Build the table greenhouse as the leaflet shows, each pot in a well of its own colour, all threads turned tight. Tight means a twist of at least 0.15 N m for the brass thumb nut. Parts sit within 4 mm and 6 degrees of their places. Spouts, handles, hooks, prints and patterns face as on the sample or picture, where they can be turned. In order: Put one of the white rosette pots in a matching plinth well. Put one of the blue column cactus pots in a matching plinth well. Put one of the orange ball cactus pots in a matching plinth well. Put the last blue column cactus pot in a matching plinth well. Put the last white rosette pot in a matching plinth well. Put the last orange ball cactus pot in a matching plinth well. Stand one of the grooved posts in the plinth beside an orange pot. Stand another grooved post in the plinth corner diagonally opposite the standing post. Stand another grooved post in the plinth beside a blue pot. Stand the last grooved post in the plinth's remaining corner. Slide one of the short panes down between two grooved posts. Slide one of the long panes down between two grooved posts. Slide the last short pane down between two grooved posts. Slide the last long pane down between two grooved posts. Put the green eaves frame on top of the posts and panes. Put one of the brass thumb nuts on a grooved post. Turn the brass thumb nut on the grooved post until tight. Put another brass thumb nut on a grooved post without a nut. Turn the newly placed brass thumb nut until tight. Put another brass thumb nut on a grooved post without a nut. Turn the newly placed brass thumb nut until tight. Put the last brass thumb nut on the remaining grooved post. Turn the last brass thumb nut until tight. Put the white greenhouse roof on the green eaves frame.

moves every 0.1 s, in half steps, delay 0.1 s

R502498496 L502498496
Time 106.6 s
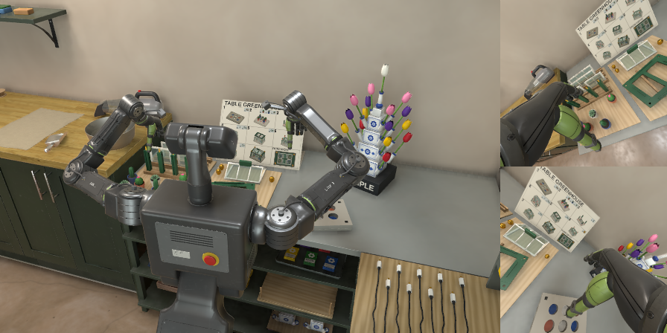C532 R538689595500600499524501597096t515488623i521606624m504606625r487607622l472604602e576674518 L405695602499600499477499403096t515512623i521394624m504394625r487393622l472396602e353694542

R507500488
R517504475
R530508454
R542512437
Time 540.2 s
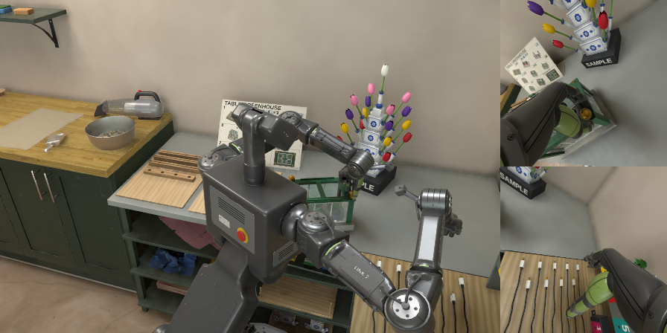C532 R629705472499600500574501567096t515488623i521606624m504606625r487607622l472604602e582685392 L592727560500600500507500400029t515475625i524432625m506431625r490460566l478461560e532668581

hold
hold
L496498500500506500500t500497500i500502500m500503500
L496500500500518500500t500494500i500505500m500505500
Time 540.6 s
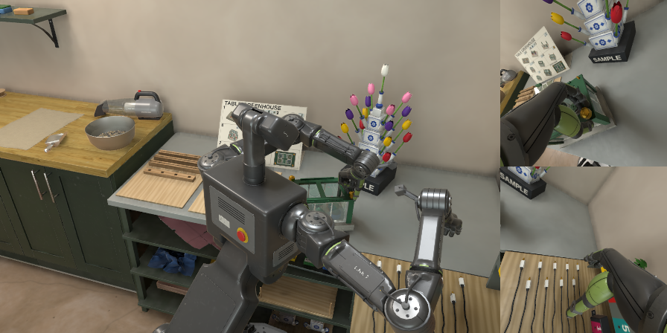C532 R628705472499600500574501567096t515488623i521606624m504606625r487607622l472604602e582685392 L591728559500600500513500401028t515475625i524432625m506432625r490460566l478461560e534669579

L496500500500554500500m500505500
L495498502500588500500t500498500i500501500m500501500e460494557
L495496502501604498500t500494498i499502499m500503498r500500499l501500498
L496498500501608498500m500502499r500500497e440512574
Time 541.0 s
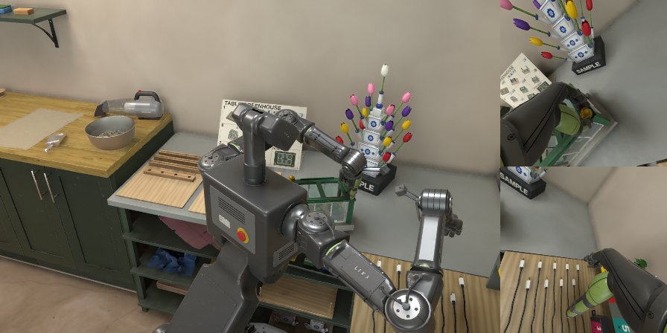C532 R629705471499600500574501567096t515488623i521606624m504606625r487607622l472604602e582685392 L591728559499600500468500405020t515470625i524435625m506436625r490460566l478461559e529668586

L496498498500610500500i499503499m500503499l501500497
L498498499500610500500r500500497
L498498499500608500500r500500497l500500498e431520560
L498496499500604500500i500503500l500499498
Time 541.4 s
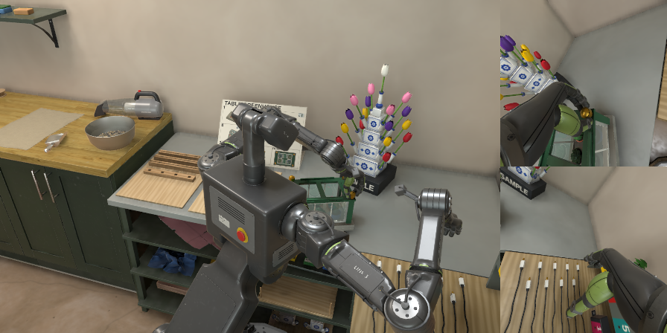C532 R628705472499600500574501567096t515488623i521606624m504606625r487607622l472604602e582685392 L591728559499600500409500459018t516469624i523436625m506437625r490460562l479461556e515672602

L498496499500596500500
L497496501498588499500r499499498l500499499
L497498501498580499500
L497496501501580498500
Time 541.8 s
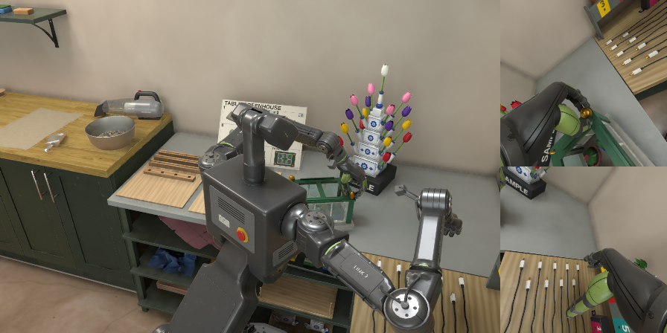C532 R629705472499600500574501567096t515488623i521606624m504606625r487607622l472604602e582685392 L591728559499600500406499534018t515469624i524437625m506437625r490459560l479460554e505679610

L497496501501582498500e516524494
L497498501500586500500
L497498501500590500500
L497498501501596498500e560528462
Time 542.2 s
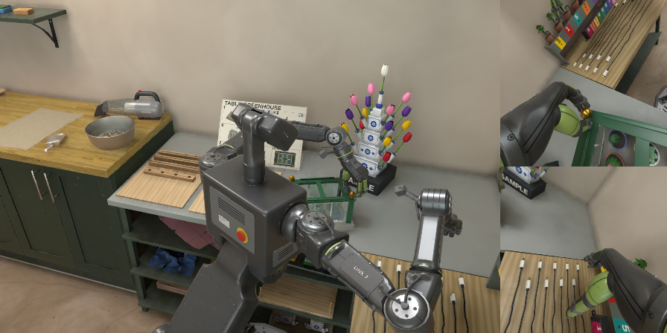C532 R629705472499600500574501567096t515488623i521606624m504606625r487607622l472604602e582686392 L591728560499600500443500582018t515469624i524437625m506437625r490459559l478460554e510686607

L497498501501604498500
L498498499501608498500
Re499500502 L498498499500610500500e589488409
L496498498502596501500e575470410
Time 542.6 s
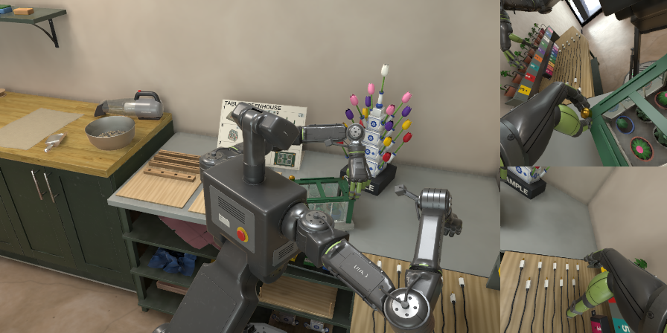C532 R629705472499600500574501567096t515488623i521606624m504606625r487607622l472604602e581685392 L591728560500600499519501598018t516469624i524437625m506437625r490459559l478460554e527687593

L496496500503556499500
hold
hold
hold
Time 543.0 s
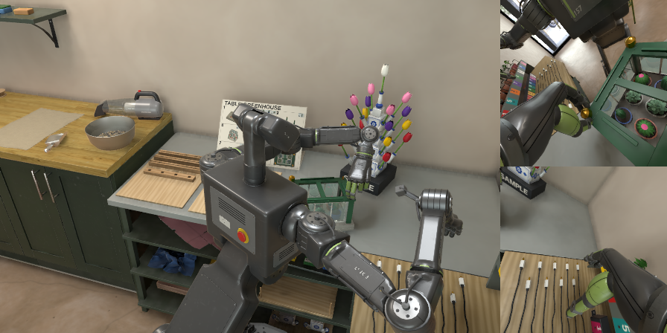C532 R629705471499600500574501567096t515488623i521606624m504606625r487607622l472604602e582685392 L591728560500600499542500591018t516470624i524437625m506437625r490459559l478460554e532685586

hold
L498496499500494500500l500500499
L498496499500482500500t500498500i500501500m500501500
L497498501500446500500t500501500i500499500m500499500l500500501e459500550
